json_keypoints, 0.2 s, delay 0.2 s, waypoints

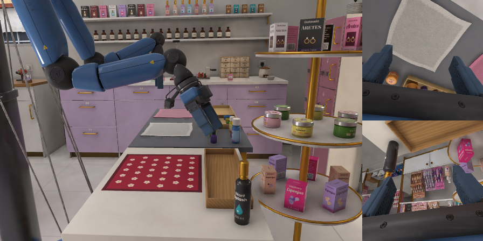R 579 -363 199, 41 -39 -82, 54 83 -12, 94. L 510 300 246, 0 0 -100, 0 100 0, 94. Base. Camera 348 -1055 407, 19 95 -25, 98 -20 -2
{"right": {"points": [529.4, -316.5, 297.2, 548.4, -410.9, 205.6, 609.9, -315.9, 191.4]}, "left": {"points": [509.7, 300.2, 366.4, 509.7, 357.3, 246.4, 509.7, 243.3, 246.4]}, "base": [0.0, 0.0, 0.000]}

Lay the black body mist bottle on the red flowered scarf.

{"right": {"points": [518.8, -327.9, 278.5, 537.1, -429.2, 194.5, 609.6, -342.0, 182.5]}, "left": {"points": [510.0, 300.6, 365.9, 510.0, 357.6, 245.9, 509.9, 243.6, 245.9]}, "base": [0.4, 0.4, 0.000]}
